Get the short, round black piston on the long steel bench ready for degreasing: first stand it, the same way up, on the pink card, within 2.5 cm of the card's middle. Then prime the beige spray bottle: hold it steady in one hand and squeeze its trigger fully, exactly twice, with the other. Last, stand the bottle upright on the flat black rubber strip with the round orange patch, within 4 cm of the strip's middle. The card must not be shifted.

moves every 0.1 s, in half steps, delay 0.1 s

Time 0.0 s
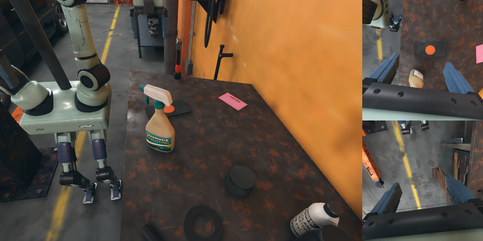C544 R388567346500600500599500517094e337541389 L474563428500600500599500517094e406532442

hold
R504504500496496497500 L508506489497498499500
R513510500488492495500 L523518470492498497500
R526518502479484490500 L541534445486496494500
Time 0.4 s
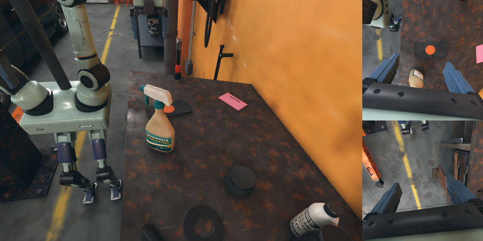C544 R388567346500600500599500517094e336541389 L475563428500600500599500517094e406532442

R538526503471478488500 L561548422478494493500
R545532504465474484500 L572558404473492491500
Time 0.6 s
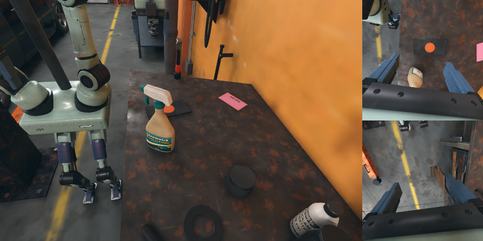C544 R390568346502600495598499520094e335540391 L477565425501600497598499518094e408532442

R549534504463472481500 L580564394471492492500
R551534503460472480500 L581564391470490490500
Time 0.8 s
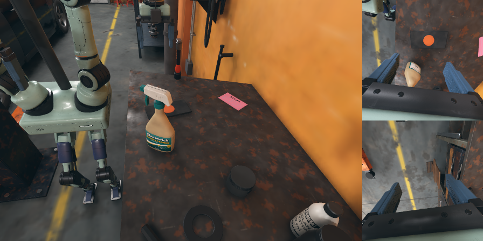C544 R393571346507599487596497527094e331538393 L483569418503599491598499520094e411532441

R552532505460470480500 L583564390470490490500
R553534507461470482500 L583564390469490489500
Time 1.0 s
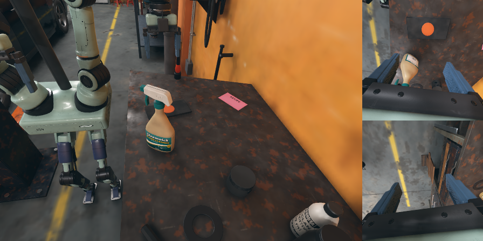C544 R397574346513597477594495535094e327537396 L489574409506598483598498522094e415532440

R556534509463470481500 L584564392469492489500
R562538511463470481500 L584564392469490489500
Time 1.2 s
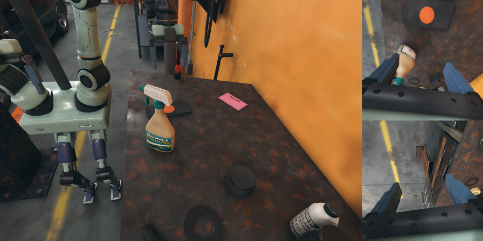C544 R401576346520593468590495543094e323536398 L495579400509597475597498525094e420533439

R567538513464468478500 L584562392469490489500
R577542519464466478500 L584562392469490489500
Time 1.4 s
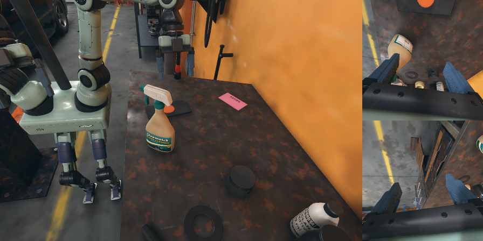C544 R406579347528588461586495550094e321536399 L502584392512594468596497527094e425534437

R585544526466466477500 L584562392469490489500
R595550532468466478500 L584562392469492489500
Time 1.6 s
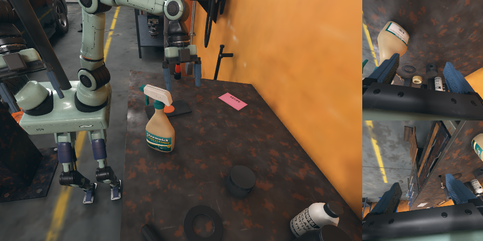C544 R411582348536582455581496558094e320535400 L508589383515591461595497530094e430535435

R606556540472464476500 L587562393469490489500
R616560546475462477500 L587562393469490489500
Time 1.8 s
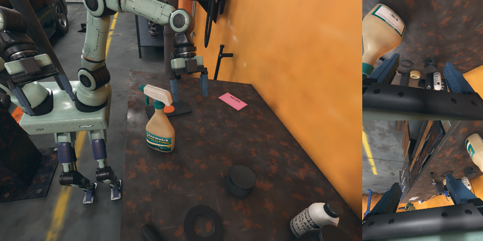C544 R418586350545575452575497566094e321535400 L515594375519587454594497533094e436537433

R623564551476462476500 L585562394469490489500
R625564555482462478500 L584558396469492489500
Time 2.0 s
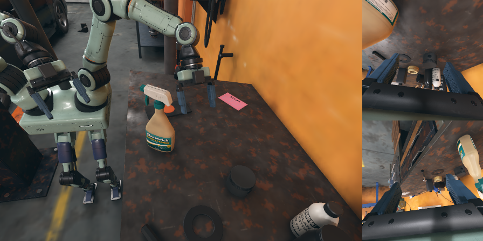C544 R427591353554568451568498573094e324535400 L522599366522582448593497535094e442540429

R623562556485464480500 L579556401472492490500
R615560553488468481500 L576552407473492491500e572558465
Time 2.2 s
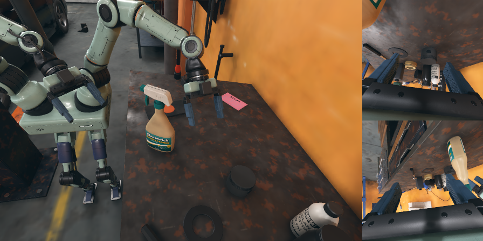C544 R437596358563562453560498580094e330536400 L528604358526577442593498538094e448544426

R609558550489470483500e590526487 L572550412475492490500
R603554548490472485500e581536465 L567548416475492490500
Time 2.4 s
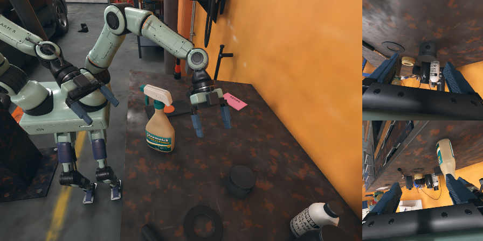C544 R447600362571557458552498585094e338537401 L534608350529572437592498540094e453548422

R594546544491474487500e568542449 L561542426478492491500
R581536535493478486500e557542448 L550536436481494494500
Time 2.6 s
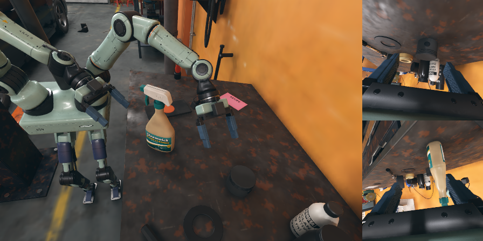C544 R455605366576553462545499589094e345539399 L539612344531567433591499542094e459553420

R555522524e538532460 L536522457487496496500
R531510513496492493500e521520476
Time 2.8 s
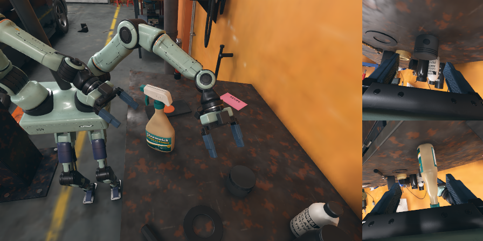C544 R462609369580550466539500592094e350543395 L544616338534563430590500544094e463558418

Re507508487 L509502491496498497500
L502500499
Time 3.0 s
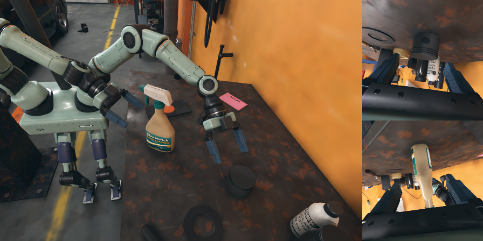C544 R465610371582548468536500593094e352545393 L546617335535561429590500544094e465561417

hold
hold
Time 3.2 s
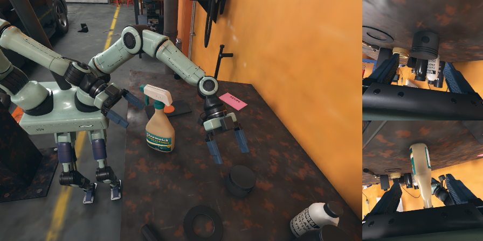C544 R466610371582547468536500593094e353545392 L546617335536560429589500545094e465561417

hold
L510514484
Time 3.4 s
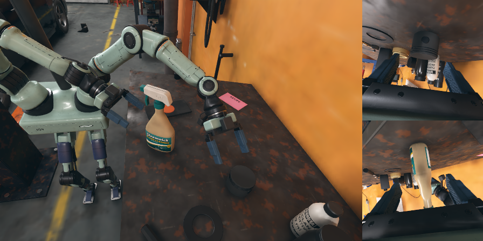C544 R466610371582547468536500593094e353545392 L546617335536560429589500545094e465561417

L519530468
L532548448
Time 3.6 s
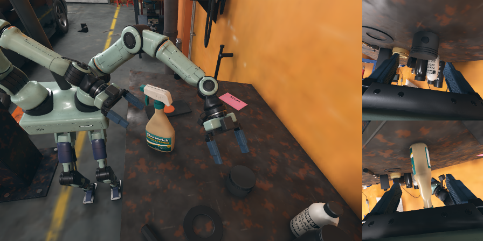C544 R466610371582547468536500593094e353545392 L547617335536560429589500545094e465561417

L539556440
L538554438
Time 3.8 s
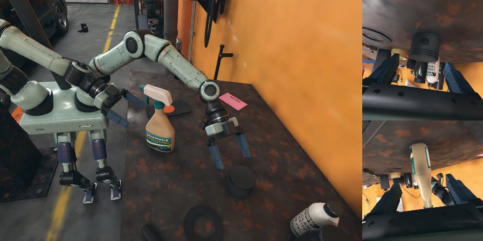C544 R466610371582547468536500593094e353545392 L549621331536560429589500545094e468565414

L534550444
L526540455
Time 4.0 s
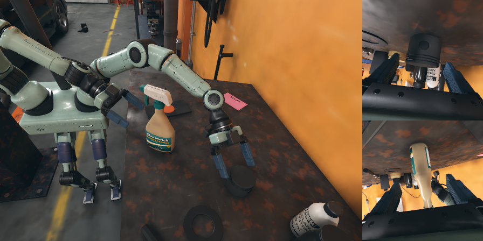C544 R466610371582547468536500593094e353545392 L552625326535560429590500545094e471572409

L520530465
L511518478
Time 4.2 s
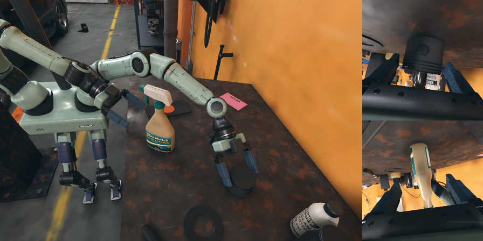C544 R466610371582547468536500593094e352545392 L554629322535560429590500545094e473578405

L505508488
hold
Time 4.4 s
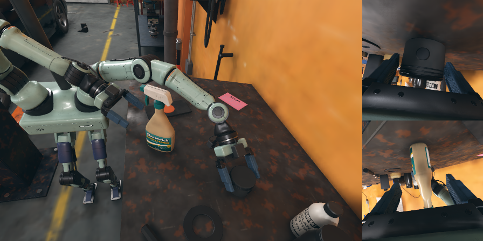C544 R466610371582547468536500593094e352545392 L556631320536560429589500545094e474582403

hold
L500500500
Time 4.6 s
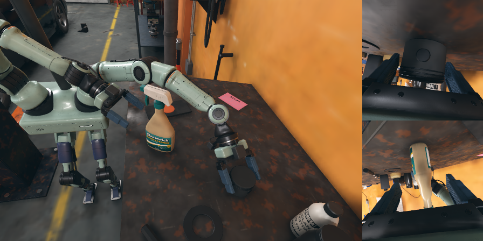C544 R466610371582547468536500593094e353545392 L556631319536560429589500545094e474583403

hold
L500500500500498500460
L500500500500498500460
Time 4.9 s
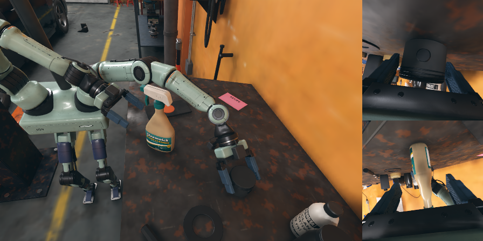C544 R466610371582547468536500593094e353545392 L556631319536560429589500545094e474583403

L500500500500500500460
L500500500500500500490
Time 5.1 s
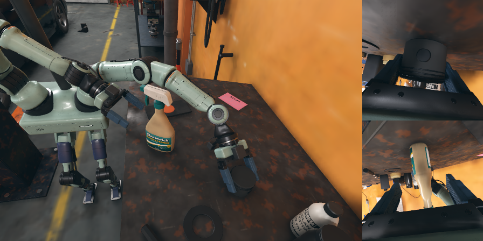C544 R466610371582547468536500593094e353545392 L556631319536560429589500545082e473583403

L498490501500500500490
L496472505500500500490
L490448507
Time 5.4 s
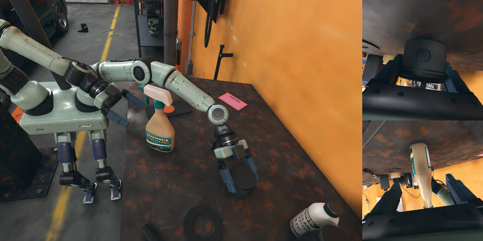C544 R466610371582547468536500593094e353545392 L556631319536560429589500545082e473583403

L488424511
L486418512
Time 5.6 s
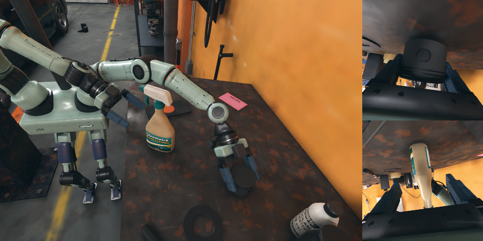C544 R466610371582547468536500593094e353545392 L555629320536560429589500545082e473581403

L488424511
L490444507
